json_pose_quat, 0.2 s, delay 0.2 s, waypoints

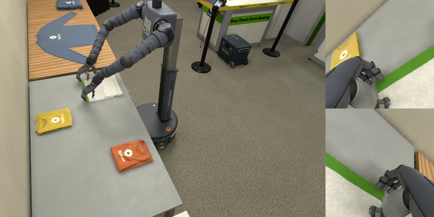R 633 -145 833, -1 0 -100, 100 -1 -1, 40, tips 14 20 124, 21 75 125, 4 74 125, -12 75 122, -28 77 109. L 636 93 834, 0 0 -100, -100 1 0, 40, tips 15 -19 124, 21 -74 125, 4 -74 125, -12 -75 122, -28 -76 110. Base. Camera 718 1495 2026, -34 -63 -69, -91 40 8
{"right": {"position": [0.633, -0.145, 0.833], "rotation": [0.002, -0.711, -0.703, 0.004], "gripper": 0.040, "thumb": [0.014, 0.020, 0.124], "index": [0.021, 0.075, 0.125], "middle": [0.004, 0.074, 0.125], "ring": [-0.012, 0.075, 0.122], "little": [-0.028, 0.077, 0.109]}, "left": {"position": [0.636, 0.093, 0.834], "rotation": [0.000, 0.704, -0.710, 0.001], "gripper": 0.040, "thumb": [0.015, -0.019, 0.124], "index": [0.021, -0.074, 0.125], "middle": [0.004, -0.074, 0.125], "ring": [-0.012, -0.075, 0.122], "little": [-0.028, -0.076, 0.110]}, "base": [0.000, 0.000, 0.000]}

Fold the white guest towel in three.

{"right": {"position": [0.633, -0.145, 0.821], "rotation": [0.001, -0.711, -0.704, 0.005], "thumb": [0.015, 0.020, 0.124], "middle": [0.004, 0.075, 0.125]}, "left": {"position": [0.636, 0.093, 0.823], "rotation": [0.000, 0.704, -0.711, 0.002], "index": [0.021, -0.073, 0.125], "middle": [0.004, -0.073, 0.125], "ring": [-0.012, -0.074, 0.122]}, "base": [0.000, 0.000, 0.001]}
